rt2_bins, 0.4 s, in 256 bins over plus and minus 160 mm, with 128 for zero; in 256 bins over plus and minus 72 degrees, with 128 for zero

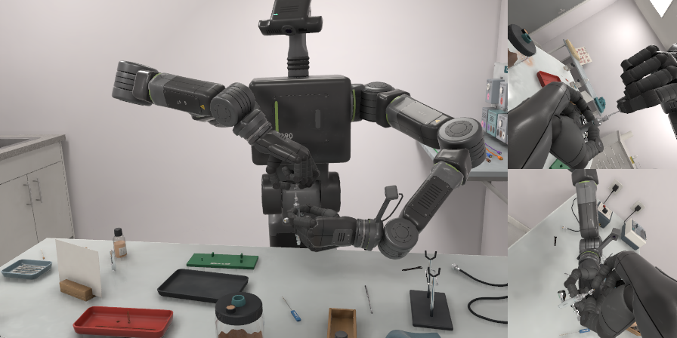R 447 -35 219, -2 8 -100, 17 98 7, 7, tips 17 31 107, 18 62 108, 7 44 75, -10 40 66, -21 39 60. L 436 -40 177, -65 -73 21, -75 67 2, 0, tips 18 -36 106, 19 -55 108, 7 -45 62, -11 -43 55, -23 -42 51. Base. Camera 1377 -72 502, -97 -5 -24, -4 100 -4

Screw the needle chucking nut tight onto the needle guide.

0 128 126 128 128 128 128 236 128 128 128 128 128 128 128 128 128 128 128 128 128 128 128 128 128 128 128 128 128 255 128 128 128 128 128 128 128 128 128 128 128 128 128 128 128 128 128 128
